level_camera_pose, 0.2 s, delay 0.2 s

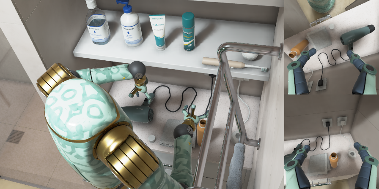R 62 1101 796, 34 40 85, 93 0 -37, 72, tips 0 -41 96, 0 42 97. L -146 1138 900, 0 100 0, -74 0 67, 50, tips 0 31 96, 0 -30 97. Camera 1465, -10 77 63, 99 13 0
R516775449534540585593500463072t500500500i500500500 L463785475500600500426500567050t500500500i500500500

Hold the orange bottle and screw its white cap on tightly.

R515784449534540585593500463072t500500501 L463793475501600500426501567050i500499500
